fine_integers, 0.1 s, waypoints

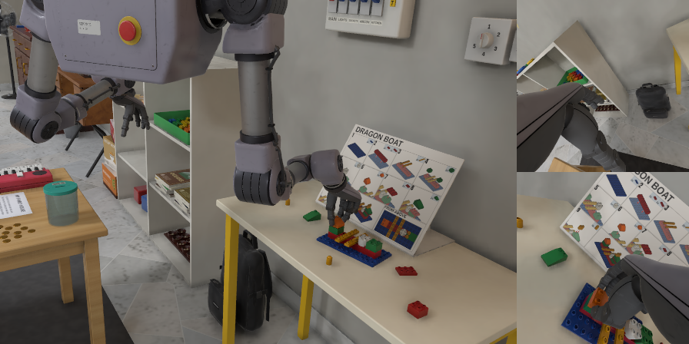R 462 -334 63, 0 2 -100, 93 -38 -1, 25, tips 16 24 124, 22 64 125, 5 64 125, -12 43 56, -28 41 51. L 487 386 219, 0 0 -100, -100 0 0, 96, tips 15 12 123, 26 -105 124, 5 -106 125, -16 -106 122, -40 -102 103. Base. Camera -768 -575 647, 87 35 -34, 39 -92 5
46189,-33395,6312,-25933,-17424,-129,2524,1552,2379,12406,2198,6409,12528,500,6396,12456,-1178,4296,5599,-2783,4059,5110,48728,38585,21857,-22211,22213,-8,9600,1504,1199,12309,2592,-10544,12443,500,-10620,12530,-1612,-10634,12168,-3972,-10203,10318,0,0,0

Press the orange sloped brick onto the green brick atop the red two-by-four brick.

45926,-33289,5312,-25892,-17390,-131,1104,2035,5998,11000,2000,4536,11846,500,4826,11766,-1159,4220,5557,-2743,3977,5104,48703,38617,21867,-22206,22214,-4,9600,1502,1198,12309,2592,-10543,12444,500,-10620,12530,-1612,-10634,12168,-3972,-10203,10318,15,-16,-1
